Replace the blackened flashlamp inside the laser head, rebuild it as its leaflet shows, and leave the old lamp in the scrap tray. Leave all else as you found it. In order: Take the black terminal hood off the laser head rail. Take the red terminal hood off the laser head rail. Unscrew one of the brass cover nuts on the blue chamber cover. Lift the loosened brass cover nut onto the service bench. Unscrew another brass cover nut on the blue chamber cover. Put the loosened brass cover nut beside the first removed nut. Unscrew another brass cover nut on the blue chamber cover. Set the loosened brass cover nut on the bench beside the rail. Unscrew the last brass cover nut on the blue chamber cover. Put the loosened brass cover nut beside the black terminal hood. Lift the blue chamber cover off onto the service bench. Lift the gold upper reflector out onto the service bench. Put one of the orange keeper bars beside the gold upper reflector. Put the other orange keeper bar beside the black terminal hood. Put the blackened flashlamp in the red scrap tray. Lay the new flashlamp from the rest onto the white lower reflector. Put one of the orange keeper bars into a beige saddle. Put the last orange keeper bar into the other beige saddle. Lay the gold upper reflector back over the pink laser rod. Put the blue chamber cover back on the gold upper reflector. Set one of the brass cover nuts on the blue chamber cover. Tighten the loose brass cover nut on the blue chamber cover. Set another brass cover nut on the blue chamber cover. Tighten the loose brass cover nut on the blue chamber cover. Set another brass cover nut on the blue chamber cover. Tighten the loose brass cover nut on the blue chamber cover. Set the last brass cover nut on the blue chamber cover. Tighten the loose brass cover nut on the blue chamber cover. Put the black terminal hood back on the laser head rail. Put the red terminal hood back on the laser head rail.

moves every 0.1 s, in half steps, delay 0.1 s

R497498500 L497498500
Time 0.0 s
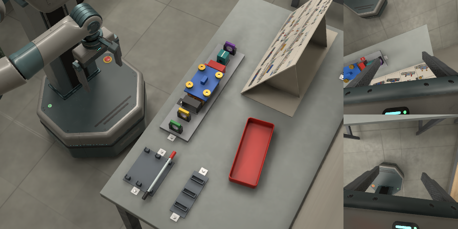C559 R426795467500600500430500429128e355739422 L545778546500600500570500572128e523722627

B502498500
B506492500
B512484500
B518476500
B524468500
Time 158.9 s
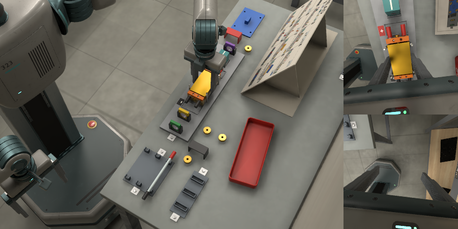C559 R392795365500600500430500429128e322740319 L509819472500600500585500447059e504752557

Re502502500 L496440500e504478492
L496426498e504474492
L498434498
L504456494
L517478481
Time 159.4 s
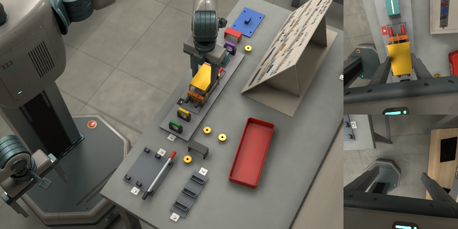C559 R392795365500600500430500429128e322740319 L509808471500600500584500446059e505748556

L536490464
L559496440
L576500423500500498500
L581516417e531504408
L576534423e525506416
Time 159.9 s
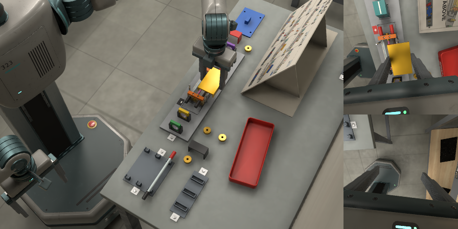C559 R392795365500600500430500429128e322740319 L519807461499600500584501447059e509748543

L557562443
L538580464
L517586483
L506576494
L500556498
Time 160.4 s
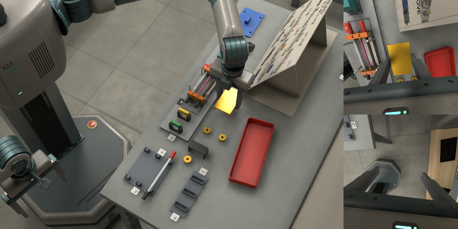C559 R392795365500600500430500429128e322740319 L529820452500600500585500447059e512753535

L498534500
L498516500
hold
hold
hold
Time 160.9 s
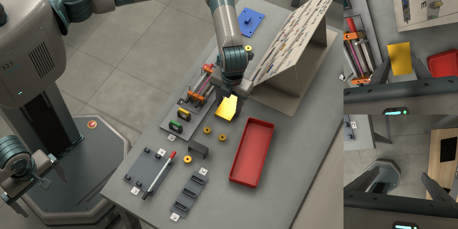C559 R392795365500600500430500429128e322740319 L529827452500600500585500447059e512755535

L498498502500500500512
hold
hold
hold
L498490500
L498472500
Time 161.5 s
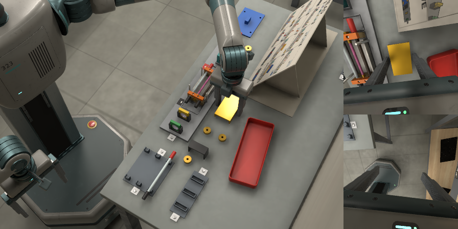C559 R392795365500600500430500429128e322740319 L529827452500600500585500447071e512755535

L498444500
L496412500
L486402503e500460498
L468410508
L441438516
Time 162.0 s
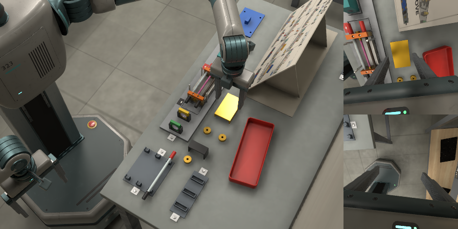C559 R392795365500600500430500429128e322740319 L527812452500600499585500447071e511749536

L409466523
L388486529502500500503
L378496529
L389500527
L415504521
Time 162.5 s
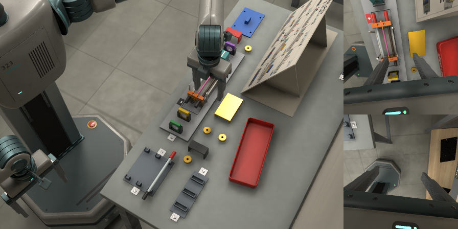C559 R392795365500600500430500429128e322740319 L507808457501600500585499447074e510748541

L447506513
hold
L488502503
hold
hold
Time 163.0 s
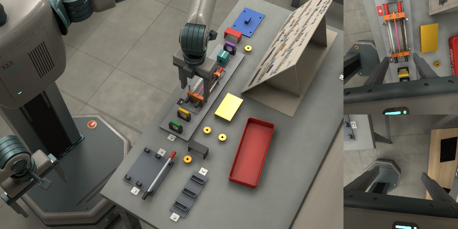C559 R392795365500600500430500429128e322740319 L501809458500600500585500447074e510749542

hold
L498508500e502500500
L498520500e500500502
L498534500
L498544502
L498538500
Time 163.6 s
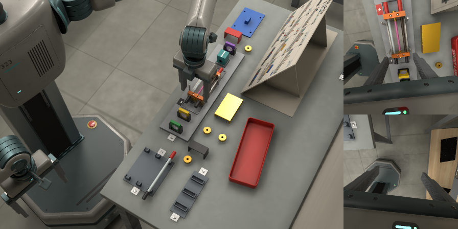C559 R392795365500600500430500429128e322740319 L501812458500600500585500447074e510749543

L496528502
L498514500498500500500
hold
hold
hold
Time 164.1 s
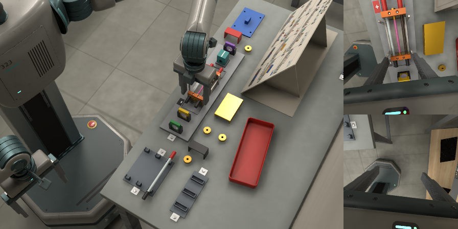C559 R392795365500600500430500429128e322740319 L501817458500600500585500447074e509751543

L498498500500500500477
hold
hold
hold
L498494502
L498480502
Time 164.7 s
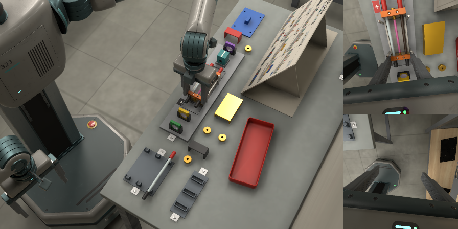C559 R392795365500600500430500429128e322740319 L501817458500600500585500447058e510751543

L498462502500500500504
L498448500
L500444498
L507458490
L519478475
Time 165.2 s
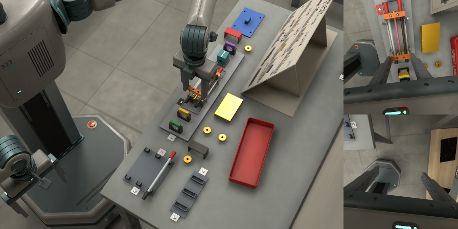C559 R392795365500600500430500429128e322740319 L501809458500600500585500447058e510748543

L537506450
L556530427
L567558412e519522415
L569576410e517526409
L559582422
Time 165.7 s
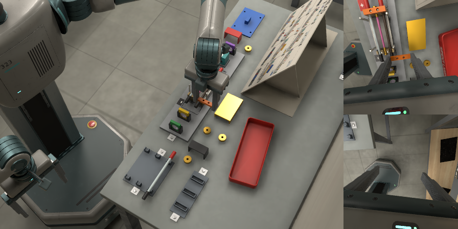C559 R392795365500600500430500429128e322740319 L511815444498600501584502447058e513751529

L548576439
L530558462
L515540479
hold
hold
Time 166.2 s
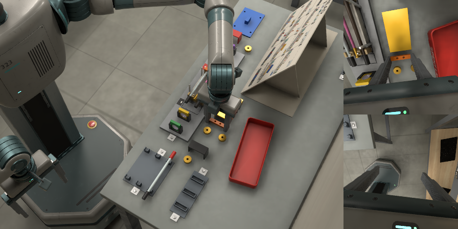C559 R392795365500600500430500429128e322740319 L518827436499600500585501447058e514755521

hold
hold
L498500502500500500512
hold
L498498502
hold
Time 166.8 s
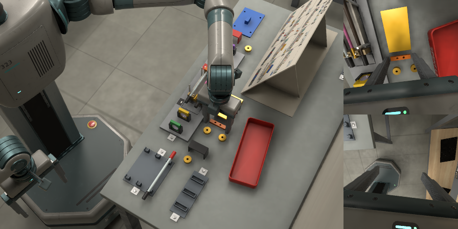C559 R392795365500600500430500429128e322740319 L518828436500600500584500447070e514756521

L498494500
L498480500
L498460502
L499426510
L497402522
L497400552
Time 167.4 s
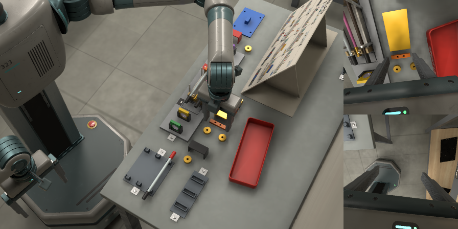C559 R392795365500600500430500429128e322740319 L518820437500600500585500447070e514752522

L495418584
L495450617
L496474632500500500503e471488622
L495492643
L495498645
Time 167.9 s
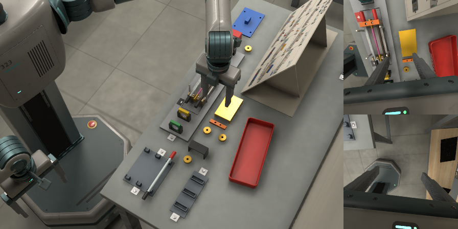C559 R392795365500600500430500429128e322740319 L518808456500600499584499446073e509748543

L494498639
L496500628
L496502600
L496506570
L496504538
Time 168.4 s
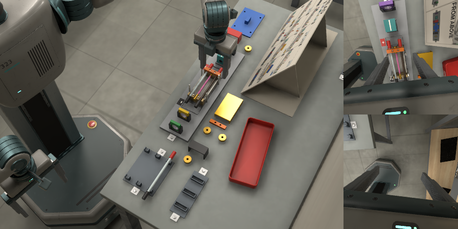C559 R392795365500600500430500429128e322740319 L517808481500600499584499446073e499749566

hold
hold
hold
hold
L496508502
L496520502
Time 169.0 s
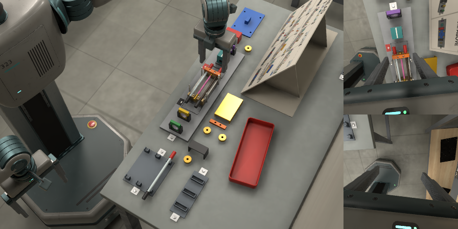C559 R392795365500600500430500429128e322740319 L517809485500600500584500446073e498749567

L496534502
L496542500
L498538500
L498528500
L498514500
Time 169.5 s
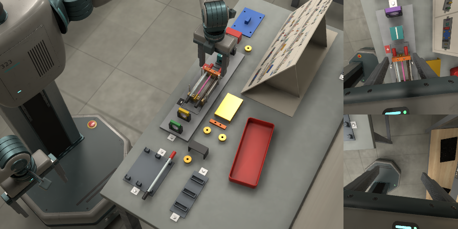C559 R392795365500600500430500429128e322740319 L517816485500600500584500446073e498751568

hold
hold
hold
L498498500502500500478
hold
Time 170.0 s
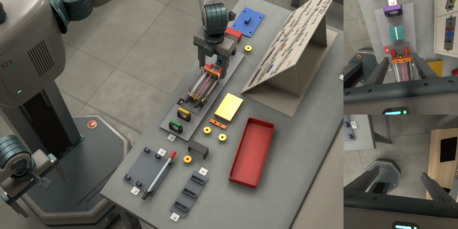C559 R392795365500600500430500429128e322740319 L517817485500600500584500446072e498751568

hold
hold
L498494500
L498482500500500500504
L498466500
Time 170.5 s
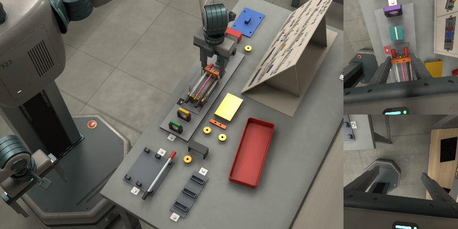C559 R392795365500600500430500429128e322740319 L517817485500600501584501446058e498751567

L496448500
L496440498
L496452494
L495470484500500500500
L494488460
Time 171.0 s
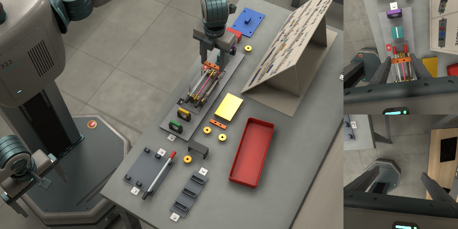C559 R392795365500600500430500429128e322740319 L517808484500600500584500446058e499749566

L490494432e532490436
L484498401
L483498379
L480498367
L478498363
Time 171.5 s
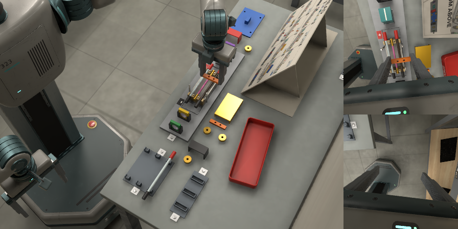C559 R392795365500600500430500429128e322740319 L514808465499600501584501447058e508748549

L478498361498500498500
L478502363
L480518367e524506364
L480538373e518514371
L481562383e509526383
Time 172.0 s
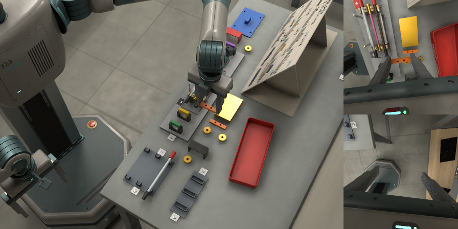C559 R392795365500600500430500429128e322739319 L511810437500600501585501447058e514748522

L484578397e504534396
L487580421
L491574446
L494556472
L497536488
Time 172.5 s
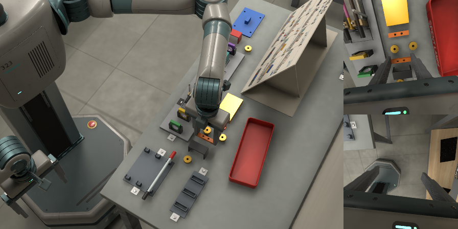C559 R392795365500600500430500429128e322740319 L508825421500600501584500446058e514755506

L500518498
hold
hold
hold
L498498502500500500512
hold
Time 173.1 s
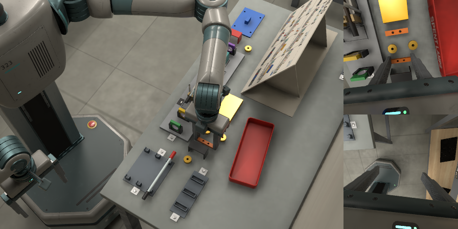C559 R392795365500600500430500429128e322740319 L508828421500600500584500447058e514756506

hold
hold
L498494500
L498480500
L498456504
L495424518
